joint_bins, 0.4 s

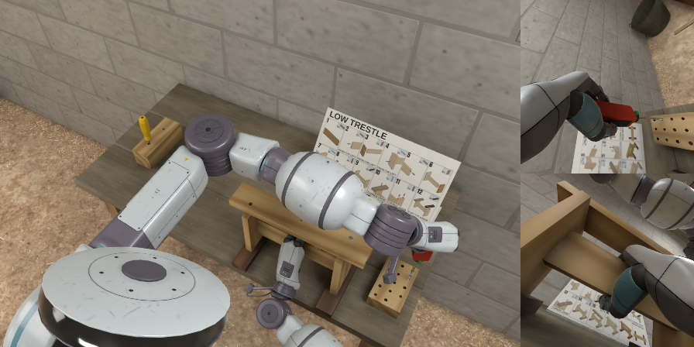R joints 56 34 -72 117 99 71 -83, 660 1 100, 98 5 -20, 20 0 98, 23, tips 22 30 149, 31 80 151, 6 66 152. L joints 125 3 -90 100 46 -72 32, 690 -309 263, 52 19 -84, -45 89 -8, 35, tips 22 -27 153, 30 -83 155, 5 -83 154. Torso joints 408. Base. Camera 7 -301 1222, 53 36 -77, 52 -85 -4

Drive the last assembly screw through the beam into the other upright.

128 128 128 128 128 128 128 17 128 128 128 128 128 128 128 128 128 133 128 135 126 136 125 122 43 128 128 128 128 128 128 128 128 128 128 128 128 128
